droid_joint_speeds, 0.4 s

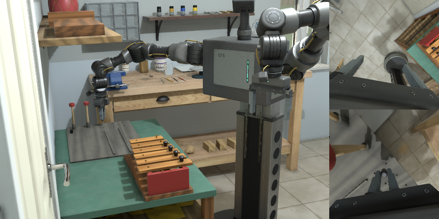R joints 98 85 -124 63 -66 12 -50, 315 -767 63, 0 -1 -100, -85 -52 0, 19. L joints -38 140 43 100 -76 35 138, 499 389 364, 0 0 -100, 0 -100 0, 110. Torso joints 724. Base. Camera 1559 967 740, -68 -67 -29, -70 72 -3

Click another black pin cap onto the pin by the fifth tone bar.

[0.20, 0.14, 0.31, 0.93, -0.43, -0.40, 0.72, 1.00, 0.00, 0.00, 0.00, 0.00, 0.00, 0.00, 0.00, 0.00, 0.000, 0.000, 0.000, 0.000]
